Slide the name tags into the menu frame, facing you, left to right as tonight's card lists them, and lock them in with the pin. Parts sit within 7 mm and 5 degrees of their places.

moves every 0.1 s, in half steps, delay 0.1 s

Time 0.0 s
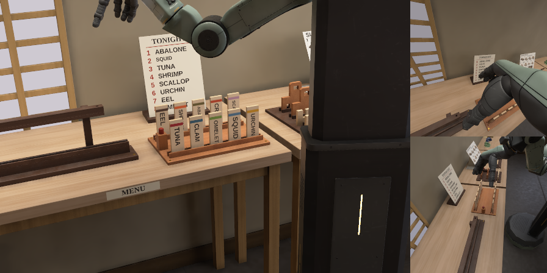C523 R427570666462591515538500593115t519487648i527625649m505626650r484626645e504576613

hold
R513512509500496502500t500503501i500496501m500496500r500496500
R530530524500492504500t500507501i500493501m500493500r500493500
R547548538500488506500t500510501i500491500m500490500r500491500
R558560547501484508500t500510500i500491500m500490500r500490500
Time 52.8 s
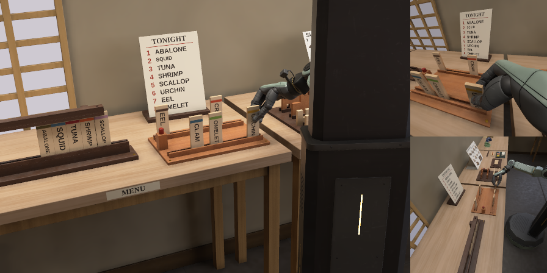C523 R539665695440578481464495593006t520539649i528564650m505565650r484563646e588622593

R500470500t502519493m500494497
R500442500t502519493i499488495m501493497r500499500
R500418500t502519494
R496404500
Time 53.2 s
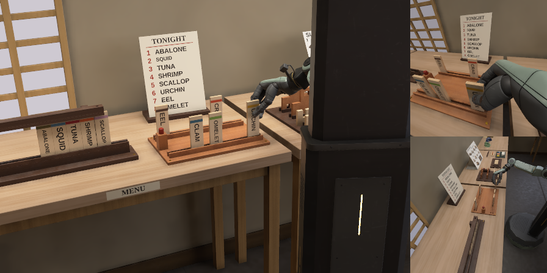C523 R539658695440578481464495593004t519542648i527565650m505565650r484560646e588622593

R476410498
R449428492
R423460488
R405490486
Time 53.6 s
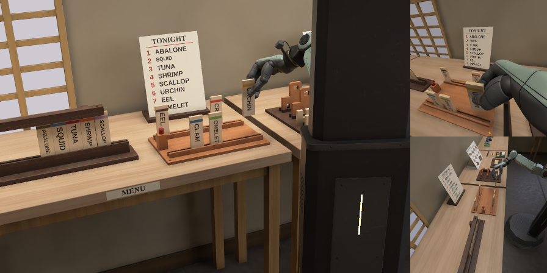C523 R535641695441578481464495593004t519542648i527565650m506565650r484559646e588622596

R396504484
R397506486
R399506486
R398506484
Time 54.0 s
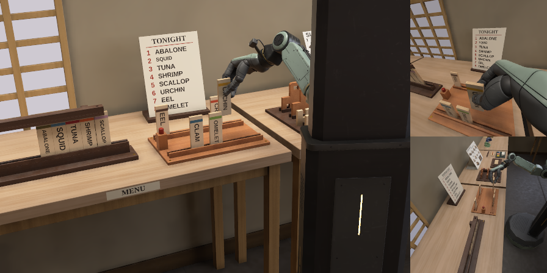C523 R512639691441578481464496593004t519542648i527565650m506565650r484559646e587622598

R398508484
R396506484
R396506484500500502500
R399506486
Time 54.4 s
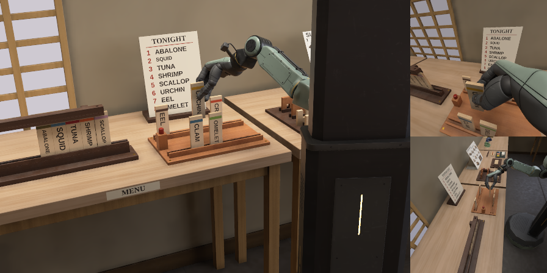C523 R492640688441578481464496593004t519542648i527565650m506565650r484559646e583622603

R399508486
R396508484
R396506484
R399506486
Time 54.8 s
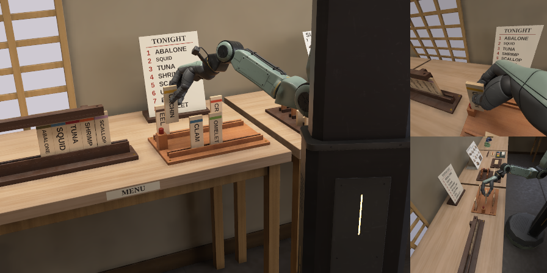C523 R466641684440578480463495593004t519542648i527565650m506565650r484559646e573620609

R399508486
R399508486
R398510484
R402516484
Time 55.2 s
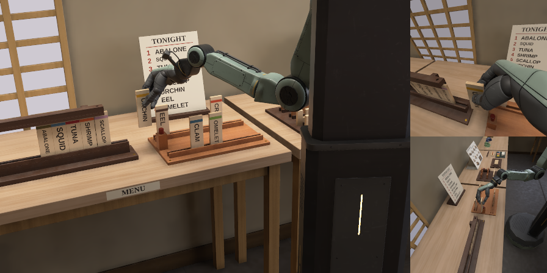C523 R446642681440578480463495593004t519542648i527565650m506565650r484559646e560616615

R425534486
R449546490
R475534494
R494514498
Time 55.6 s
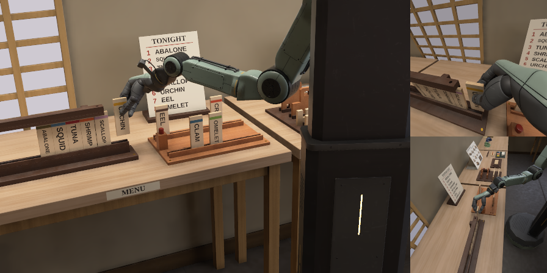C523 R426649678440578480463495593004t519542648i527565650m506565650r484559646e549612618

hold
hold
hold
R500502502
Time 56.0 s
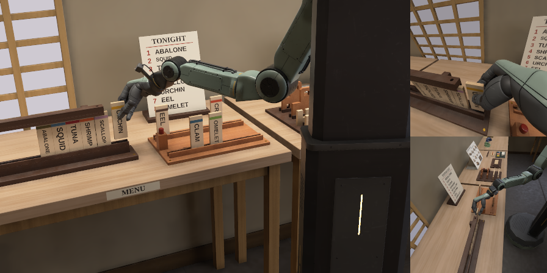C523 R426650678440578481464495593004t519542648i527565650m506565650r484559646e548611618

hold
R500504500500502500500
R500508500500504500500
R500514498
